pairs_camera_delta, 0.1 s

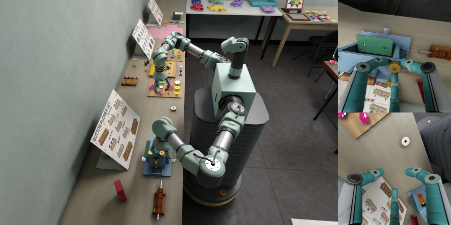R -59 -158 1331, -1 70 72, 44 65 -63, 57, tips 0 -37 147, 31 18 147, -32 19 147. L -38 215 1056, -4 65 76, 54 66 -53, 33, tips 0 24 147, 22 -12 146, -21 -12 146. Base. Camera 1056, 0 -71 -70

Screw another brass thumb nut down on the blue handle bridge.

R: position x=+0 y=+0 z=+0 rotation rx=-0.1 ry=+0.0 rz=+0.0 grip=+1 index index_x=+0 index_y=+0 index_z=+0 middle middle_x=+0 middle_y=+0 middle_z=+0 | L: position x=+0 y=+0 z=+0 rotation rx=+0.1 ry=-0.3 rz=-0.5 grip=-1 thumb thumb_x=+0 thumb_y=+0 thumb_z=+0 index index_x=+0 index_y=+0 index_z=+0 middle middle_x=+0 middle_y=+0 middle_z=+0 | base forward=+0 left=+0 turn_left=+0.0
